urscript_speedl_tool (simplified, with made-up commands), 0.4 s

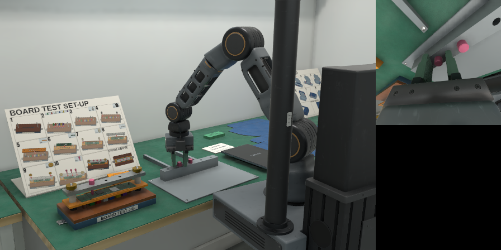R -33 465 1283, 0 100 0, 99 0 14, 29. Base. Camera 1322, 0 25 97, 100 1 0

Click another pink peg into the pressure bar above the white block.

speedl(in_tool([0.000, 0.000, 0.000, 0.00, 0.00, 0.00]), a=5)
rq_move(234)
set_base([0.000, 0.000, 0.000])
